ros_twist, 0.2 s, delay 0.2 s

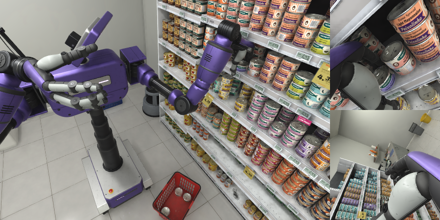R 629 -23 1670, 29 95 15, 93 -24 -27, 168, tips 26 -18 216, 37 182 218, 7 183 219, -22 184 213, -49 181 180. L 553 857 1389, -7 17 -98, 15 -97 -17, 133, tips 26 -20 218, 36 -178 220, 7 -181 220, -16 -58 117, -35 -60 106. Camera 1220 -111 1968, -64 39 -66, 52 85 0

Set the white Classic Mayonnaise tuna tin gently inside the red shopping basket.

right_twist: {linear: {x: 0.000, y: 0.000, z: 0.000}, angular: {x: 0.00, y: 0.00, z: 0.00}}
right_gripper: {position: 0.168}
right_thumb: {thumb_x: 0.000, thumb_y: 0.000, thumb_z: 0.000}
right_index: {index_x: 0.000, index_y: 0.000, index_z: 0.000}
right_middle: {middle_x: 0.000, middle_y: 0.000, middle_z: 0.000}
right_ring: {ring_x: 0.000, ring_y: 0.000, ring_z: 0.000}
right_little: {little_x: 0.000, little_y: 0.000, little_z: 0.000}
left_twist: {linear: {x: 0.000, y: 0.000, z: 0.000}, angular: {x: 0.00, y: 0.00, z: 0.00}}
left_gripper: {position: 0.114}
left_thumb: {thumb_x: 0.003, thumb_y: -0.119, thumb_z: -0.001}
left_index: {index_x: 0.010, index_y: -0.025, index_z: -0.012}
left_middle: {middle_x: -0.003, middle_y: 0.083, middle_z: 0.004}
left_ring: {ring_x: 0.000, ring_y: 0.000, ring_z: 0.000}
left_little: {little_x: 0.000, little_y: 0.000, little_z: 0.000}
